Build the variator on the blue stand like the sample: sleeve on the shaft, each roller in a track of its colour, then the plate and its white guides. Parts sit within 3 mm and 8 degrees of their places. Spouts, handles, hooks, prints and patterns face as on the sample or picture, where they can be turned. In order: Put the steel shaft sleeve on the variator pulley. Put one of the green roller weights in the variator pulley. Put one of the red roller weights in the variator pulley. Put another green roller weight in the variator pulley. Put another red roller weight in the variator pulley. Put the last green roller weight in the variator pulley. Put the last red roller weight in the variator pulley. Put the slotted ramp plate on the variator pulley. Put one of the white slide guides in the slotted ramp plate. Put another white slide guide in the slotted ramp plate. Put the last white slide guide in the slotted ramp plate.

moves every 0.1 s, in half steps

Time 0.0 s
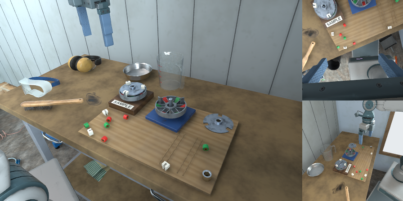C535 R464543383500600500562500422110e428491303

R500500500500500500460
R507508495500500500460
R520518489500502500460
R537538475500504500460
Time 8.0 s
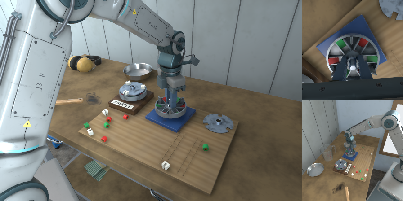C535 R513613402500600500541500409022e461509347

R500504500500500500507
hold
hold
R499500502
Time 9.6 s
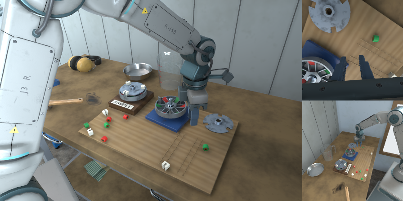C535 R528610373501600499502499400026e463504335

R536540431500528500500
R535538432500526500500
R526530448500520500500
R516520468500512500500
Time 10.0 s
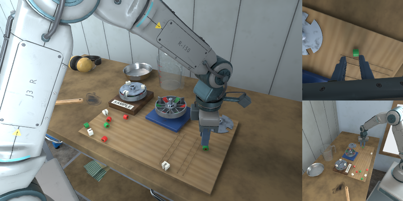C535 R534617360500600500485500401026e468506334

R509508484500506500500
R503502495
hold
hold
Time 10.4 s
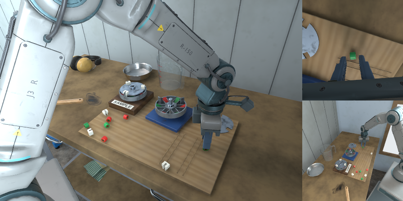C535 R535618359500600500483500401026e469507334

R500506500
R500514500
R500518500
R500518500
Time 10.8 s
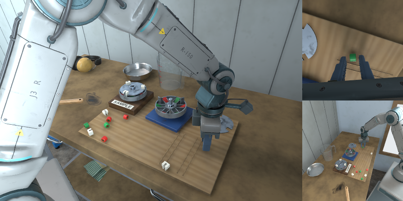C535 R535621359500600500483500401026e470507334

R500512500
R500506500
hold
hold
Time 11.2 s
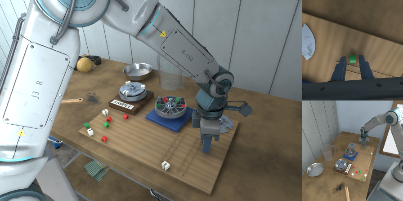C535 R535622359500600500483500401026e471508335

R500500500500502500483
hold
R500500500500500500500
hold
R500498500
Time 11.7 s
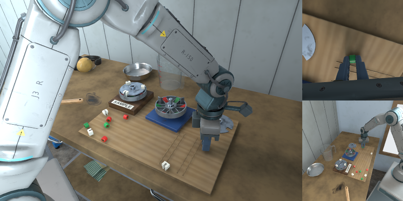C535 R535622359500600500483500401013e471508335

R500492500
R499484502
R495470509
R487458518
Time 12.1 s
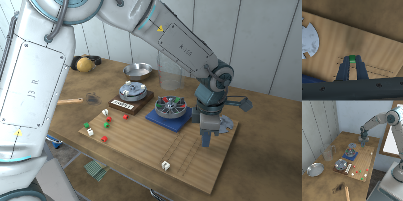C535 R534617360500600500483500401013e469507334

R473454538
R462452554500498500500
R451454569
R446452577499498502500
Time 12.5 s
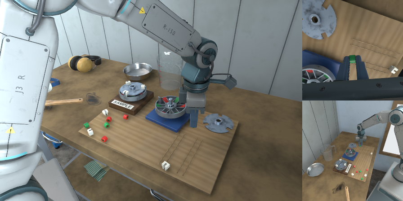C535 R526607372500600500484500401013e461503334

R443452582
R443456582500498500500
R441466581
R444482581500498500500
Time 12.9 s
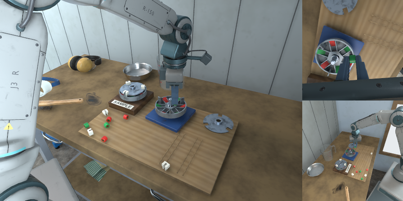C535 R513599390500600499485499401013e454502337

R451506573
R457526563500498500500
R468534544
R482532527e497512526
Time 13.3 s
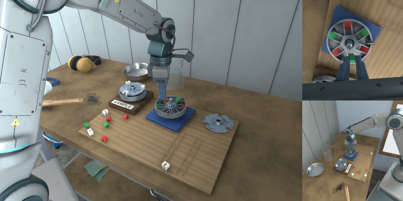C535 R505604402501600499486499401013e453505344

R493520512e497508517
hold
hold
hold
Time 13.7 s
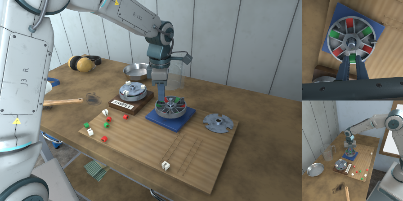C535 R505606403500600499486499401013e452506346

hold
hold
R501506498
R501514498
R500520500
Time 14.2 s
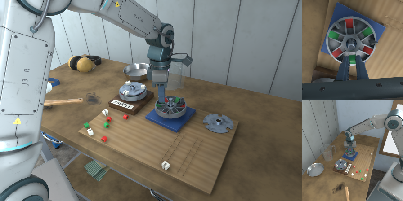C535 R505608403501600499486499401013e453506346

R500522500
R500522500
R501520498502500501500
R500514500
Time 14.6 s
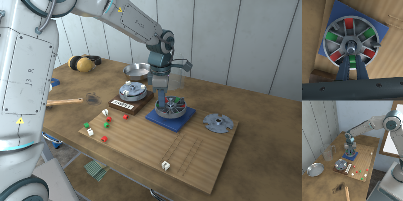C535 R505612403500600500486500401013e454507348

R500508500
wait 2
R500502500500500500510
R500502500500500500503
R500498500
R502492501
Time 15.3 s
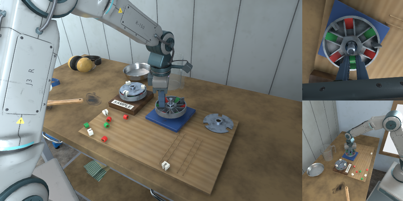C535 R505612403500600500486500401013e454507348

R502480501
R500466500
R491466499
R476476498
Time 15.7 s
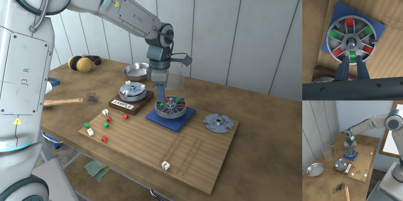C535 R504606403500600500486500401016e453506346

R452490495500498500507
R423502493
R406512491500496500500
R401524491
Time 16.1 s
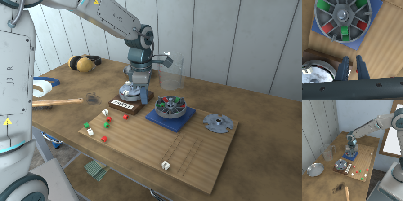C535 R487607402501600500488500401023e446502341

R401530491499496502500
R401532491
R401530491500496500500
R402530489
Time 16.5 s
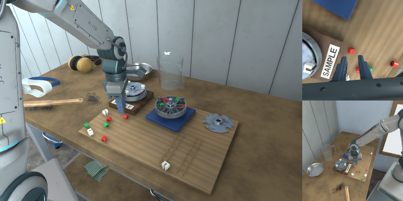C535 R466614400500600500491500400023e439499338

R417526491500498500500
R440518495500498500500
R467512497
R485504498
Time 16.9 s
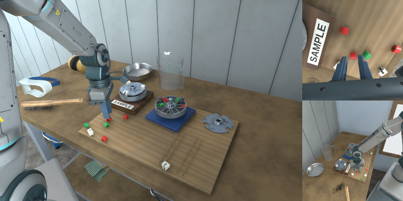C535 R454618399501600500492500400023e434499338

hold
R500500500
hold
hold
R501506498
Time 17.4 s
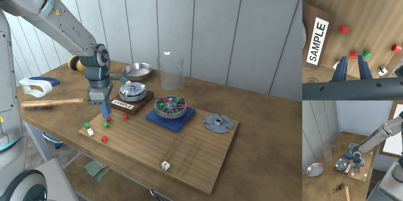C535 R454618399500600500492500400023e434499338

R503514499
R502518501
R500518500
R498512499
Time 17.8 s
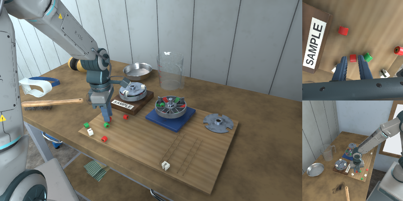C535 R454622399500600500492500400023e435500340

R500506500500500500487
hold
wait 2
R500500500500500500496
R500496500
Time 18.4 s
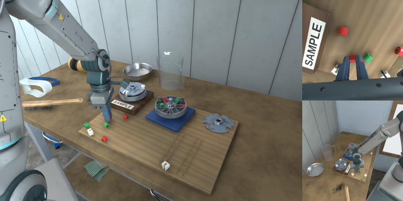C535 R454622399500600500492500400013e435500341

R503490499
R517480498500492500500
R536472498500480500500
R567466497499464502500
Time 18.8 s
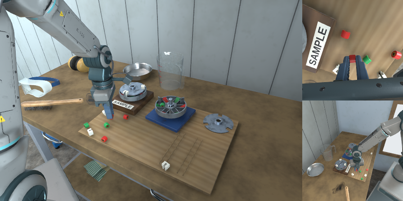C535 R458618399500600500499500400013e436499338

R593466496500452500500
R605468494500446500500
R603468493500444500500
R602468495500444500500
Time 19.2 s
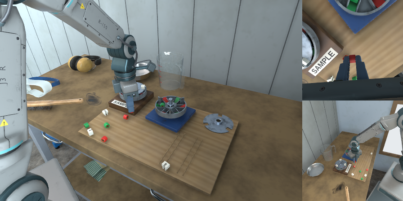C535 R479611397500600500536500407013e444499336

R602468495500444500500
R605476494500444500500
R600486496500446500500
R576494496500458500500
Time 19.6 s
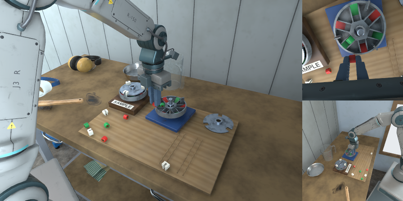C535 R501606396499600499570500429013e454502337

R549498496501472498500
R522500499501486498500
hold
R502500501
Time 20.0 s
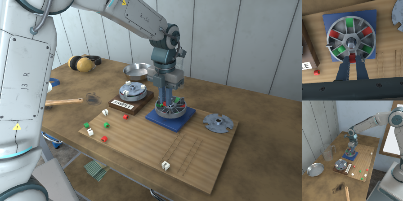C535 R508606396500600500579500439013e457503338

hold
R500500500
R499508502
R499514502
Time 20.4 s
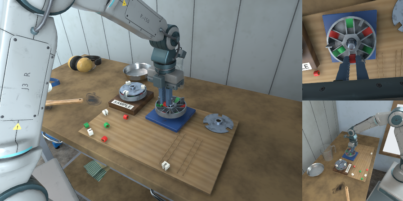C535 R508607396500600500579500439013e458504338

R500520500
R498522499
R498522499
R500518500
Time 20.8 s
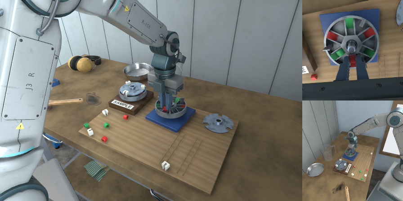C535 R508611396500600500579500439013e459505340

R500514500
R500508500
R500504500
hold
hold
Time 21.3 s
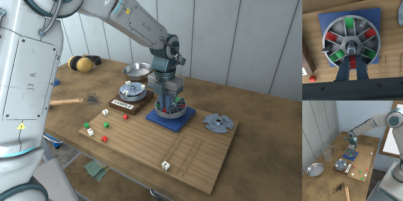C535 R508613396500600500579500439013e459505341

R500500500500500500510
R500500500500500500503
R500494500
R504480498
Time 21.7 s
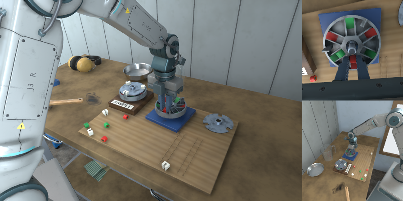C535 R507612396500600499579500439016e459505340

R492466498
R474462497500504500500
R447472495500508500500
R421488493500512500500
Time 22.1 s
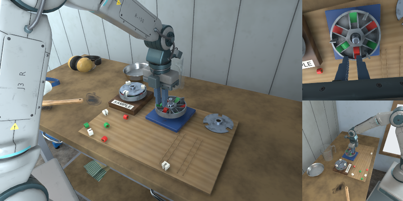C535 R502606395500600500577500436016e454502336

R402502489500514500510
R396510488500514500500
R396520488500514500500
R395532490499514502500
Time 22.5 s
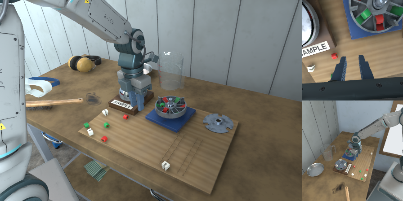C535 R480608393500600500570500429026e444497331

R395540490499514502500
R397542491500514500500
R411534490500512500500
R437524493500508500500
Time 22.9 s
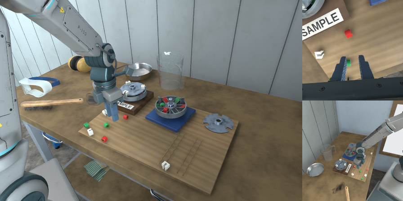C535 R459616391501600500562499422026e438497331

R465514496499504502500
R485506498499502502500
hold
hold
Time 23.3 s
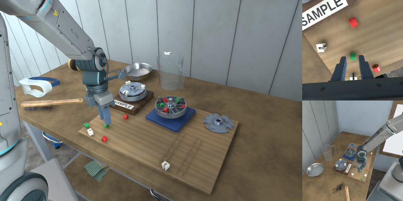C535 R454618391500600499561499420026e437497331

R503500499
hold
hold
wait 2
R503508499
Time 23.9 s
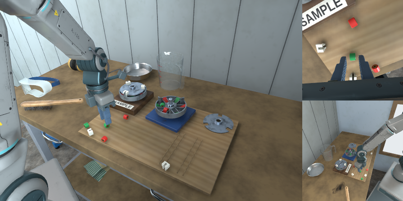C535 R454618391500600499561499421026e437497331

R503514499500502500500
R500518500
R498518499
R500512500
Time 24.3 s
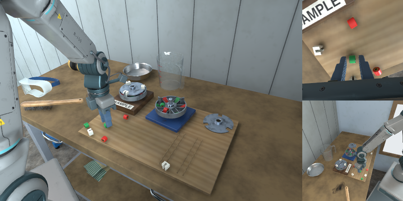C535 R454621391500600499560499420026e438498334

R502506501
hold
hold
R498500499500500500484
